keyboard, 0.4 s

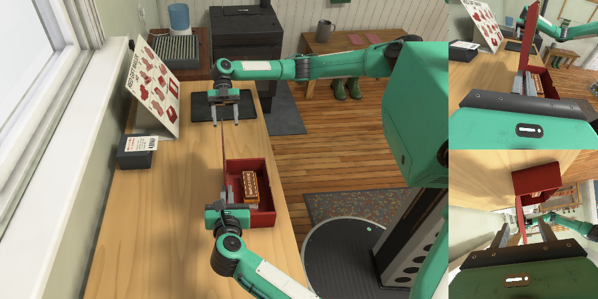R -2 669 807, 7 43 -90, 100 -2 7, 62. L 1 671 515, -1 17 99, 100 -1 1, 5. Base. Camera 836, -1 70 71, 100 1 0

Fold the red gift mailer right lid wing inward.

R> d30 s41 k1 L> x5
